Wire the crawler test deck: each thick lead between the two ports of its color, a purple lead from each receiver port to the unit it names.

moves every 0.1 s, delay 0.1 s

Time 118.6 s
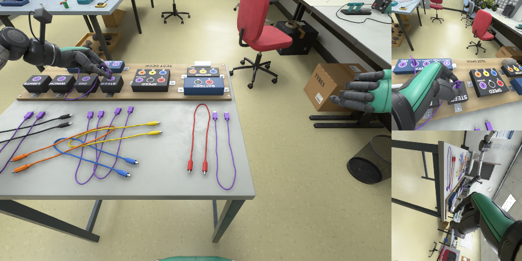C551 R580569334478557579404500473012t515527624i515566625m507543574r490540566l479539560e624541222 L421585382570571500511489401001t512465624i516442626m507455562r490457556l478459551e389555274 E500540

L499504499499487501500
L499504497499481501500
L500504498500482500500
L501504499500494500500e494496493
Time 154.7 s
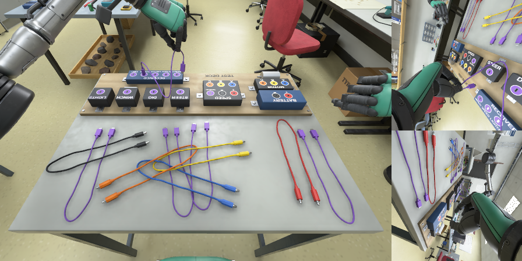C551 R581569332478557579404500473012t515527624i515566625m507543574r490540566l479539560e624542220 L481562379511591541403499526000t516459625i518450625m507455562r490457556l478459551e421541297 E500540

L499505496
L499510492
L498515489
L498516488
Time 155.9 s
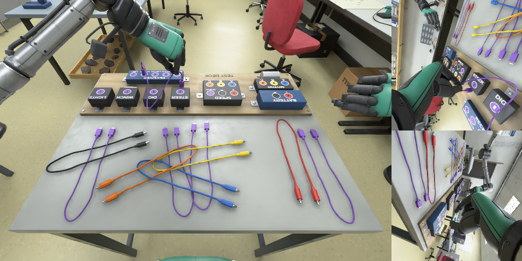C551 R581569332478557579404500473012t515527624i515566625m507543574r490540566l479539560e624542220 L480571362511591541403499526000t516459625i518450625m507455562r490457556l478459551e407551290 E500540

L500504482
L500503486
L500502492
hold
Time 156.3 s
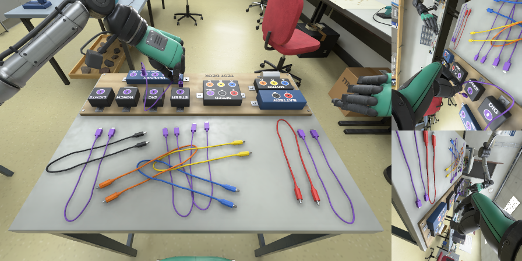C551 R581569332478557579404500473012t515527624i515566625m507543574r490540566l479539560e624542220 L480572356511591541404500526000t516459625i518450625m507455562r490457556l478459551e402553286 E500540

hold
hold
hold
L500503495
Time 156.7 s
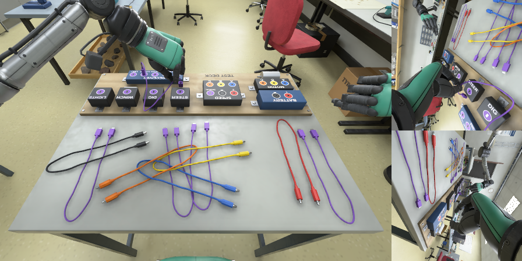C551 R581569332478557579404500473012t515527624i515566625m507543574r490540566l479539560e624542220 L481573355511591541404500526000t516459625i518450625m507455562r490457556l478459551e402553286 E500540

L500506490
L500510487
L500510488
L501512488
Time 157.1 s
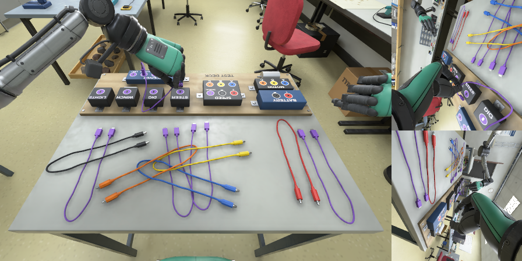C551 R581569332478557579404500473012t515527624i515566625m507543574r490540566l479539560e624542220 L481575352511591541404500526000t516459625i518450625m507455562r490457556l478459551e400555284 E500540

L501513489
L500514490
L500514491e493503493
L500513492
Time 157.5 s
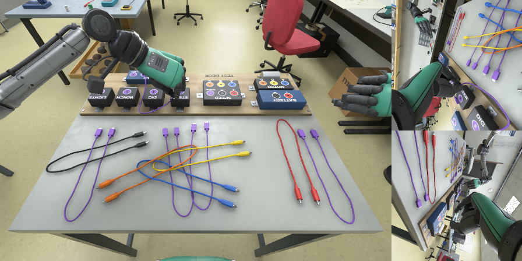C551 R581569332478557579404500473012t515527624i515566625m507543574r490540566l479539560e624542220 L481581348511591541404500526000t516459625i518450625m507455562r490457556l478459551e398557281 E500540

L501511493
L501507496
hold
hold
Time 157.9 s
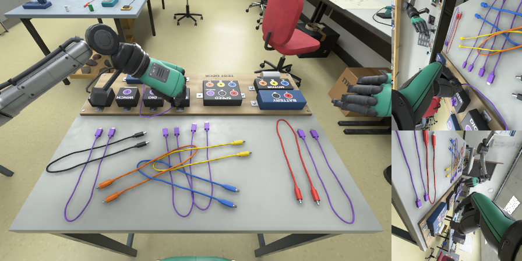C551 R581569332478557579404500473012t515527624i515566625m507543574r490540566l479539560e624542220 L481584345511591541404500526000t516459625i518450625m507455562r490457556l478459551e396559279 E500540

L499504499
L499509498
L499513497
L500514497
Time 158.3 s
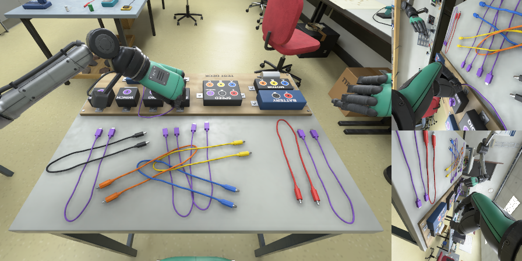C551 R581569332478557579404500473012t515527624i515566625m507543574r490540566l479539560e624542220 L481587345511591541404500527000t516459625i518450625m507455562r490457556l478459551e396559279 E500540

L500513497
L500511497
hold
hold
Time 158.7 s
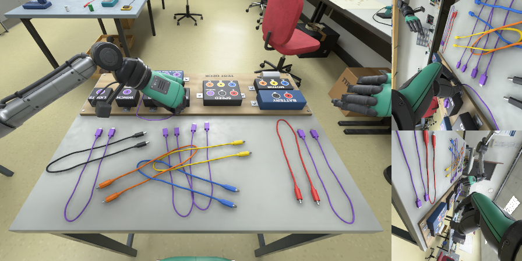C551 R581569332478557579404500473012t515527624i515566625m507543574r490540566l479539560e624542220 L481592344511591541404500526000t516459625i518450625m507455562r490457556l478459551e395561277 E500540

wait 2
L500500500
Lt501485494i502514494m500500501r500500501l500500501
Lt500496497i500502498m500501505r500501502l501502502
Lt499509499i496489500m500501506r500502505l501502505
Lt498514500i494483500m500502508r500503508l501502507
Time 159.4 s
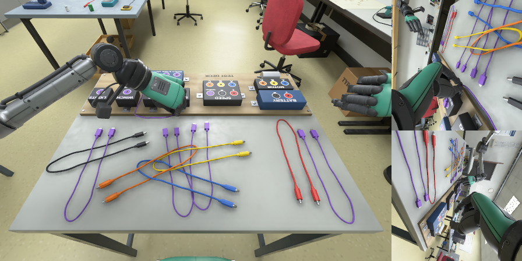C551 R581569332478557579404500473012t515527624i515566625m507543574r490540566l479539560e624542220 L481592344511591541404500526000t517459625i522450625m507455564r490457557l478459551e395562277 E500540

Lt500515501i496484500m499501507l500501506
Lt500509500i498491500m499500505r500501505
Lt500503500i499498500
Lt500499500i500501500l500500501
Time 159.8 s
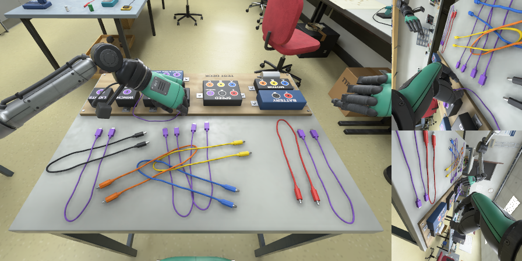C551 R581569332478557579404500473012t515527624i515566625m507543574r490540566l479539560e624542220 L481592344511591541404500526013t515473625i515433625m506457573r490460565l479461559e395562277 E500540

Lt500499500m500500501
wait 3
L500496500
L500489501
L500481504502499500500
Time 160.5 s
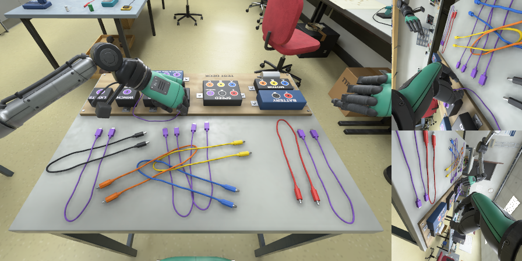C551 R581569332478557579404500473012t515527624i515566625m507543574r490540566l479539560e624542220 L481591344511591541404500526013t515473624i515433625m506457574r490460566l478461559e395561277 E500540

L501477508504498499500
L501481511507495498500
L502489513512492497500
L501497514515490497500
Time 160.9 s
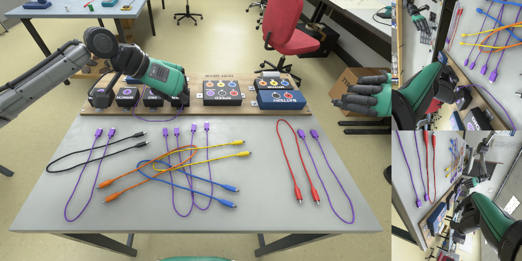C551 R581569332478557579404500473012t515527624i515566625m507543574r490540566l479539560e624542220 L481583348510588547402500522013t515473624i515433625m506457574r490460566l478461559e395559278 E500540

L501500513517490496500
L501501513517490496500
L502502513517490496500
L502503514516490497500
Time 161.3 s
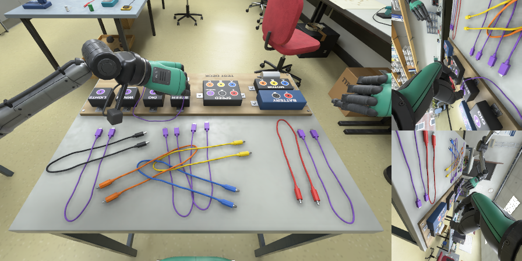C551 R581569332478557579404500473012t515527624i515566625m507543574r490540566l479539560e624542220 L482583354506574567400501508013t515473624i515433625m506457574r490460566l478461559e393562275 E500540

L502504515516490497500
L503503515514492497500
L502502514511494497500
L501501511
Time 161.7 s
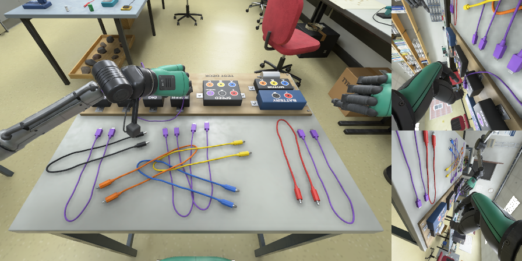C551 R581569332478557579404500473012t515527624i515566625m507543574r490540566l479539560e624542220 L483584360500559581400504497013t515473624i515433625m506457574r490460566l478461559e393567272 E500540

hold
hold
L500500500
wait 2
L503501501501495500500t500499500i500501500
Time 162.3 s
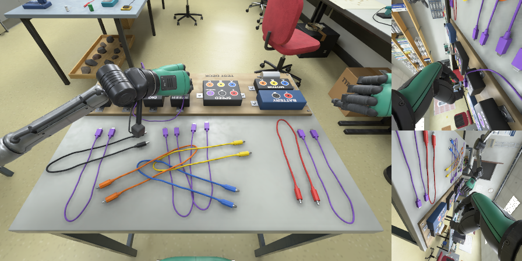C551 R581569332478557579404500473012t515527624i515566625m507543574r490540566l479539560e624542220 L483584362499557582400505495013t515473624i515433625m506457574r490460566l478461559e395569272 E500540

L506503502501489500500t500494499i500506499m500500499r500500499l501500499
L508505501500485500500t500499500i500501500m500499500r500499500l501500500
L507505501500485500500t500494499i500506499m500500499r500500499l500500499
L505508501500489500500t500502500i500499500m500500501r500500501l500500501
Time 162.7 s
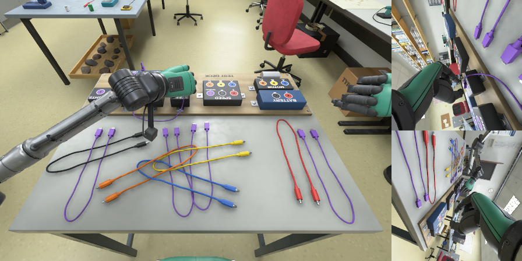C551 R581569332478557579404500473012t515527624i515566625m507543574r490540566l479539560e624542220 L485585363487557581402505481009t515470624i515436625m506456574r490460566l479461559e399573273 E500540

L502510501501493500500
L500511500t500503501
L500509500
hold
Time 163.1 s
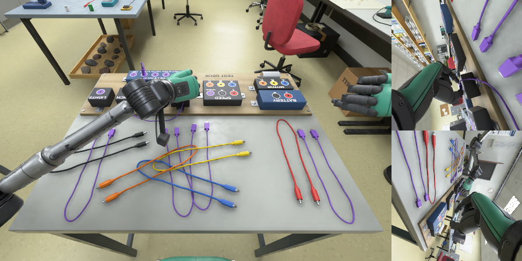C551 R581569332478557579404500473012t515527624i515566625m507543574r490540566l479539560e624542220 L485589363480556581404506473009t514471624i516436625m506457575r490460566l479461560e404578272 E500540

L500504500
hold
Lt503501500
Lt504501500i500499501
Lt503495500i500503500
hold
Lt502495500i500505500
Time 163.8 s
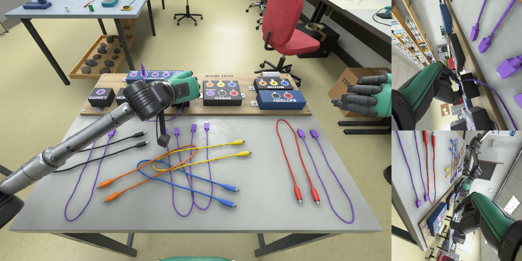C551 R581569332478557579404500473012t515527624i515566625m507543574r490540566l479539560e624542220 L485589363480555581404506473009t513470624i515436625m506457574r490460566l479461560e404579272 E500540

Lt503494500
Li501506500
L499503501t502495500i501507500
Lt502494500i501508500
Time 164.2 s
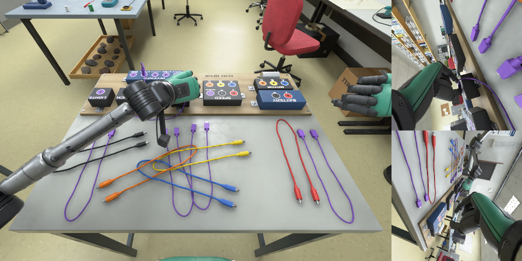C551 R581569332478557579404500473012t515527624i515566625m507543574r490540566l479539560e624542220 L485589363480555581404506473003t513466625i515438626m506457575r490460566l479461560e404579272 E500540

Lt502496499i501506498
Lt502490496i502512495m500500498r500500498l500499498
Lt503484494i503518493m500500497r500500497l501500497
Lt503482493i503520492l501500497
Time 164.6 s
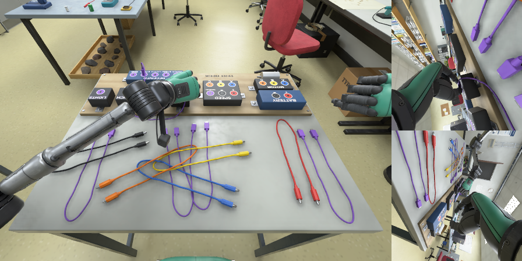C551 R581569332478557579404500473012t515527624i515566625m507543574r490540566l479539560e624542220 L485589363481555581404506473001t513464624i515439626m506456574r490460565l479461559e404578272 E500540

Lt503484494m500500497r500500497l501500497
Lm500500497r500500497
Li504520493m500500497r500500497l500500498
Lm500500497r500500497l500500498
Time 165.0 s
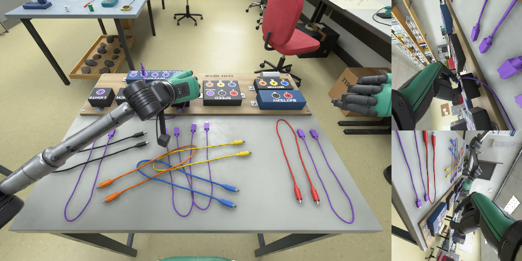C551 R581569332478557579404500473012t515527624i515566625m507543574r490540566l479539560e624542220 L485589363481555581404506473000t514463624i515440626m506456570r490460562l479461555e404578272 E500540

hold
Lm500500497r500499497l500499498
hold
Lm500500497l500499498
L499503500497500500500i502520492m500500497r499499498
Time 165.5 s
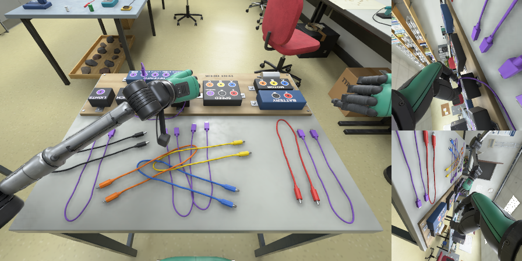C551 R581569332478557579404500473012t515527624i515566625m507543574r490540566l479539560e624542220 L485589364481555581404506473000t514462624i517439626m506456566r490459558l479460553e404578272 E500540

L499496500490500498500e499488511
L499487502481500496500
L499482504473500494500t503486496i503517494m500499499r500498499l500499499
L501483504469500491500t503484495i503518494
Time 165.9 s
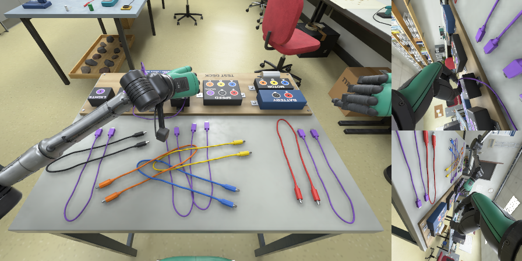C551 R581569332478557579404500473012t515527624i515566625m507543574r490540566l479539560e624542220 L485587363482565574404505472000t514464624i516440626m506456563r490459556l478459551e404574276 E500540

L500486504467499489500t503483494i503519493
L500488506467497488500t502484495i502515495
L499489508468493487500t502486495i502514495
L499490510471490486500t502484494i503515494
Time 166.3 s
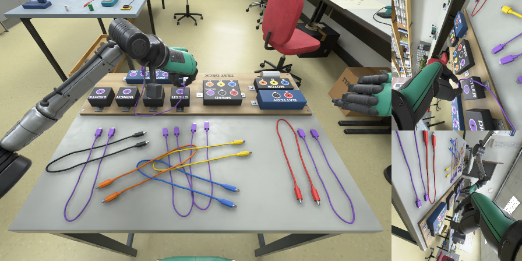C551 R581569332478557579404500473012t515527624i515566625m507543574r490540566l479539560e624542220 L485582364492592539406506467001t514464624i516441626m506455563r490457556l478458551e410566285 E500540

L498490514475486485500t502486495i502514495
L497491519479482485500t502488496i502512496
L496493524482478486500t501492498i501509498
L496496527484475486500
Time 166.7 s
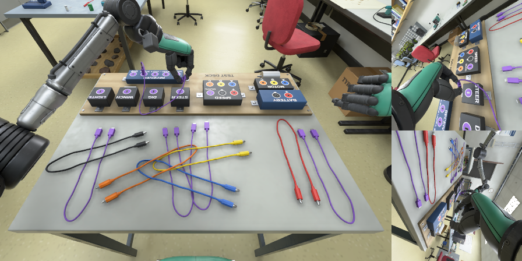C551 R581569332478557579404500473012t515527624i515566625m507543574r490540566l479539560e624542220 L485579369508600504415509448001t514464624i516441626m506455563r490457556l478458551e418562291 E500540

L496499528486472486500t502491498i502510497l500500501
L495501526489470487500t502488497i502512496
L493504518490469488500t502486496i502513495
L492506506490468488500t502484495i502514495
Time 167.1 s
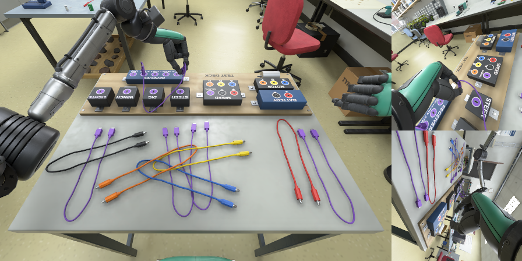C551 R581569332478557579404500473012t515527624i515566625m507543574r490540566l479539560e624542219 L484578379529595490442509419002t514465625i516441626m506455563r490457556l478458551e422560293 E500540

L492507490490468488500t502486495i502513495l501500500
L493507478491469488500t502488496i502511496
L495506471492474489500t502486495i502513495e475524475
L496505470493480492500t502485495i502515495
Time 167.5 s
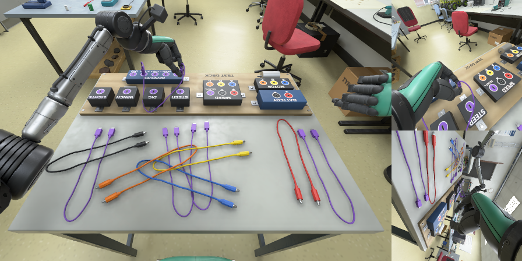C551 R581569332478557579404500473012t515527624i515566625m507543574r490540566l479539560e624542219 L482580377548588495483504402001t514465625i516441626m506455563r490457556l478458551e416569286 E500540

L498504474496489496500t503483494i503516494
L499503481498495498500t503482493i503518493
L499502490t503484495i503516495
Lt502490497i501511497
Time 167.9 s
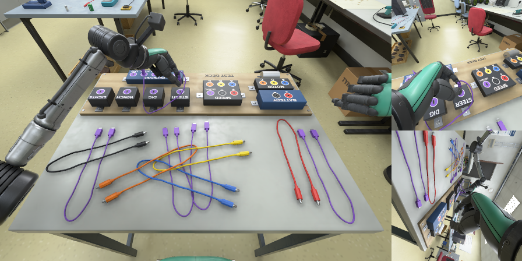C551 R581569332478557579404500473012t515527624i515566625m507543574r490540566l479539560e624542220 L481582367555583500502499400001t514464624i516441626m506455563r490457556l478458551e409575279 E500540

Lt502492497i501509497
hold
hold
L501499500500501500500m500500501r500500501
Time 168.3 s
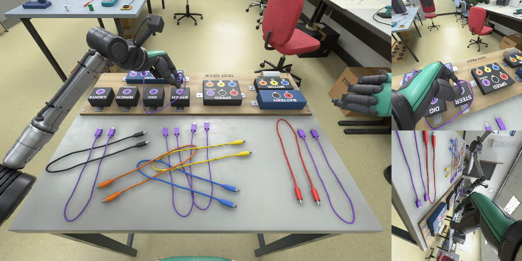C551 R581569332478557579404500473012t515527624i515566625m507543574r490540566l479539560e624542220 L481582366555583499502498400002t514465624i516441626m506455563r490457556l478458551e409575278 E500540

hold
L500500500
hold
L500501499500498501500
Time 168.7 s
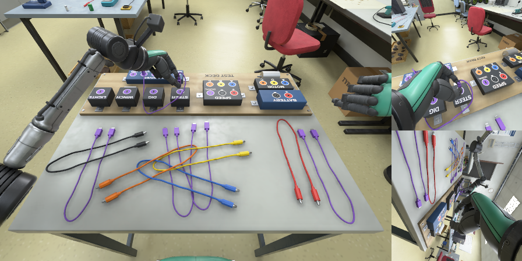C551 R581569332478557579404500473012t515527624i515566625m507543574r490540566l479539560e624542220 L481582366555583499501498400002t514465624i516441626m506455564r490457557l478458551e409575278 E500540

L500502498499496501500
L501504497499494502500
L501505497499493502500
L501505497499495502500
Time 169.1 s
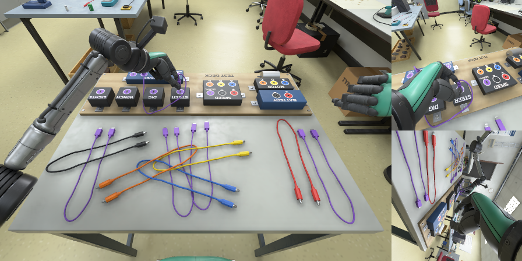C551 R581569332478557579404500473012t515527624i515566625m507543574r490540566l479539560e624542220 L481583366554584501507497400002t514465624i516441626m506455564r490457557l478458551e409576278 E500540

L500504498499497501500
L500504499
L500504500
hold
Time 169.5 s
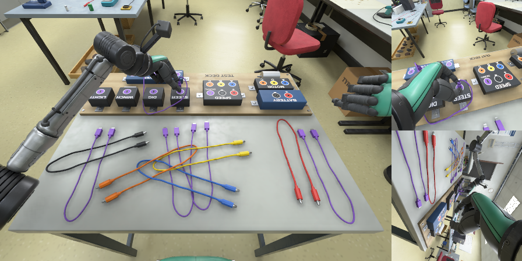C551 R581569332478557579404500473012t515527624i515566625m507543574r490540566l479539560e624542220 L482585365553585502511496401002t514465624i516441626m506455564r490457557l478458551e410577278 E500540

L500502500t501490497
Lt501488497i502512496r500500499
Lt500487496i502513495m500500499
Lt501485496i503515495
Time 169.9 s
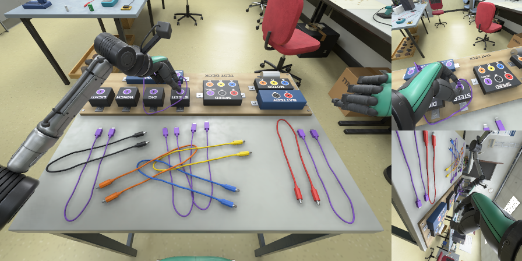C551 R581569332478557579404500473012t515527624i515566625m507543574r490540566l479539560e624542220 L482585365553585503511496401001t514464624i516441626m506455564r490457556l478458551e410577278 E500540

Lt501483494i503516494
Lt501482494i503518494
Li502518493
L500499500
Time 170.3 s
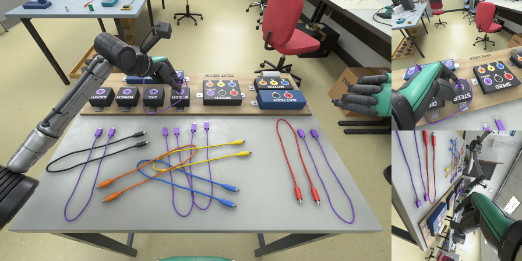C551 R581569332478557579404500473012t515527624i515566625m507543574r490540566l479539560e624542220 L482585365553585503511496401001t514464624i516441626m506455563r490457556l478458551e410577278 E500540

L500497500
hold
L500498501t502488496i502513496
L500499500501500500500t502492498i501508498
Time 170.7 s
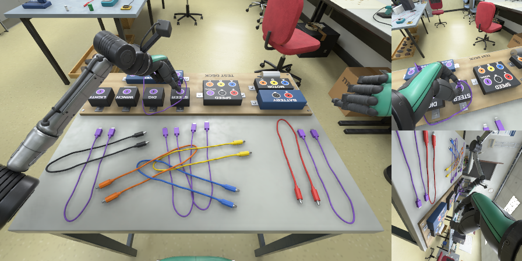C551 R581569332478557579404500473012t515527624i515566625m507543574r490540566l479539560e624542220 L482585365553585502511496401001t512464624i516441626m506455563r490457556l478458551e410576278 E500540

L500501500t503491498
L500503500m500500501
L500505500
L500506500t501490497i502510497
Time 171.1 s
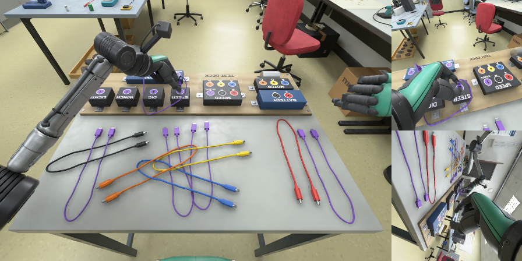C551 R581569332478557579404500473012t515527624i515566625m507543574r490540566l479539560e624542220 L482585365553585503511497401002t514464625i515440626m507455563r490457556l478458551e410577278 E500540

L500507500501500500500t500489496i502512496
L500508498505497500500t500487495i502514495
L501507496510496500500t500486495i502516494m500500499
L501507496511501500500t501484495i503517494
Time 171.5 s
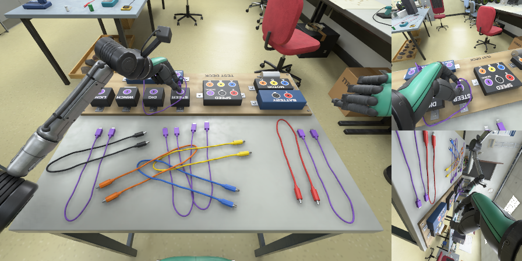C551 R581569332478557579404500473012t515527624i515566625m507543574r490540566l479539560e624542220 L482586365553584509513502401001t515464624i516440626m507455563r490457556l478458551e409578276 E500540

L501507498507507501500t500483494i503519493
L500507502496508501500
L501506504486506501500
L501506505481502501500
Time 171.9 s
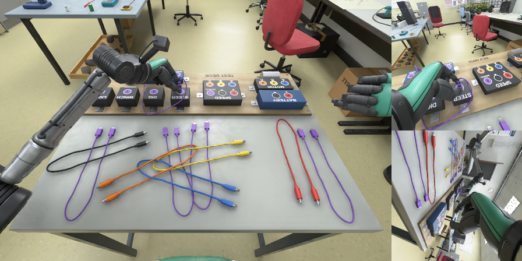C551 R581569332478557579404500473012t515527624i515566625m507543574r490540566l479539560e624542220 L482586365553584509506507400001t515463624i515440626m507455563r490457556l478458551e407579274 E500540

L501506504481498501500
L501506502486493501500
L501506500493491501500
L501506497503495501500e495503494
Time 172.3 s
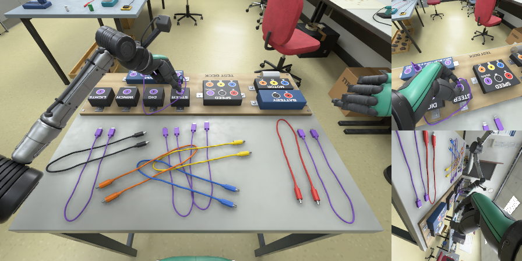C551 R581569332478557579404500473012t515527624i515566625m507543574r490540566l479539560e624542220 L482586366553584494511486402001t515463624i515440626m507455562r490457556l478458551e411574281 E500540

L501506496511502501500
L500506496510504500500
hold
hold
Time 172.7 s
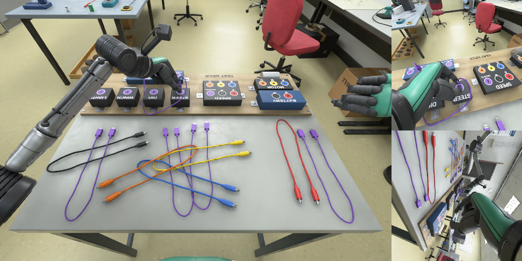C551 R581569332478557579404500473012t515527624i515566625m507543574r490540566l479539560e624542220 L482586366553585503510497401001t515463624i515440626m507455562r490457556l478458551e409576278 E500540

hold
hold
L501501499
L501497499
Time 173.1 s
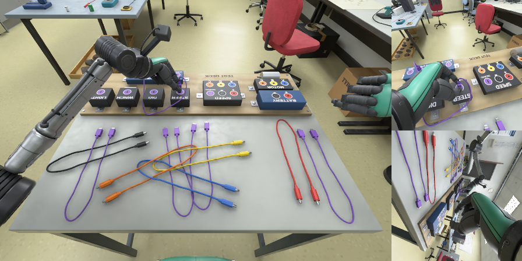C551 R581569332478557579404500473012t515527624i515566625m507543574r490540566l479539560e624542220 L482586366553584503510498401001t515463624i515440626m507455562r490457556l478458551e408576277 E500540

L500497499500500501500
L499498499501501501500
L499500499t501489496i502514495
L500502499t501493498i502510497
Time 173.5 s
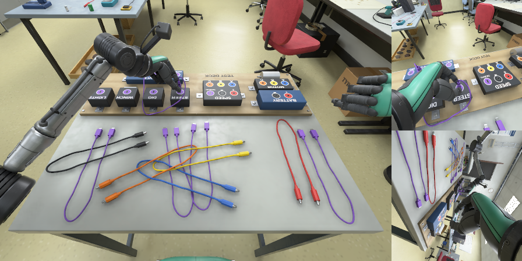C551 R581569332478557579404500473012t515527624i515566625m507543574r490540566l479539560e624542220 L482585365552585503510498400001t512464624i516441626m507455562r490457556l478458551e408576278 E500540

L500504499
L500506500t502491498i502510497m500500501
L500507500
L501508500501500501500t501489497i501512496
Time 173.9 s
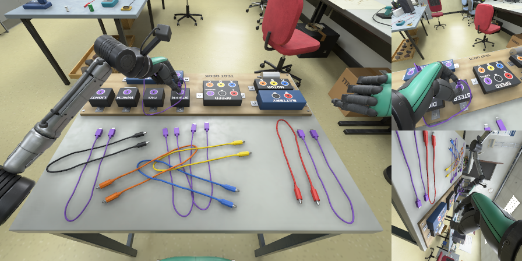C551 R581569332478557579404500473012t515527624i515566625m507543574r490540566l479539560e624542220 L482586365553585504509498400001t513464624i516441626m507455563r490457556l478458551e408576277 E500540

L501509498506497501500t501487496i502514495
L500509496511495500500t501486495i502515494m500500499
L500508496511500500500t501484495i503517494
L501508498506507501500t501484494i503519493
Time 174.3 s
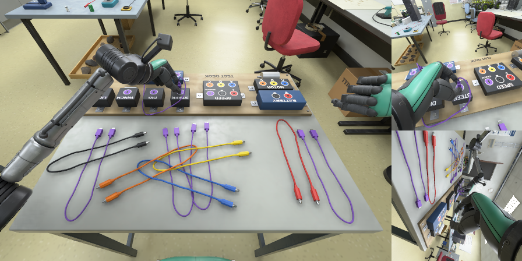C551 R581569332478557579404500473012t515527624i515566625m507543574r490540566l479539560e624542220 L482586365552584515513509401000t514463624i516440626m507455563r490457556l478458551e407578275 E500540

L501508502496509502500
L501507505487507501500
L501507506481502500500
L501507505481497500500
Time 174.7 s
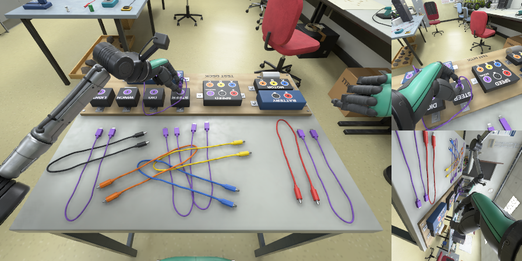C551 R581569332478557579404500473012t515527624i515566625m507543574r490540566l479539560e624542220 L482587365553585504503503400000t516462624i518439626m507455562r490457556l478458551e406577276 E500540

L501506502486492501500
L501506500493491502500
L501506497503496501500
L501506496511502501500e488507488
